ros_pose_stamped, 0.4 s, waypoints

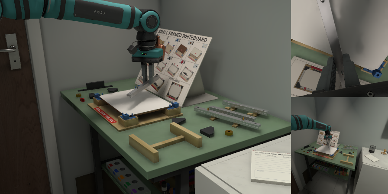R 763 -52 900, 0 0 -100, -51 86 0, 14. Base. Camera 58 -1116 1258, 52 80 -32, 83 -56 -5
pose: {position: {x: 0.7631, y: -0.0520, z: 0.9003}, orientation: {x: 0.266, y: -0.964, z: -0.002, w: 0.000}}
gripper: {position: 0.0145}
base: {forward: 0.0000, left: 0.0000, turn_left: 0.000}

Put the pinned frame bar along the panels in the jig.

pose: {position: {x: 0.7769, y: -0.0430, z: 0.8955}, orientation: {x: 0.443, y: -0.896, z: -0.002, w: 0.001}}
gripper: {position: 0.0000}
base: {forward: -0.0001, left: 0.0001, turn_left: 0.000}
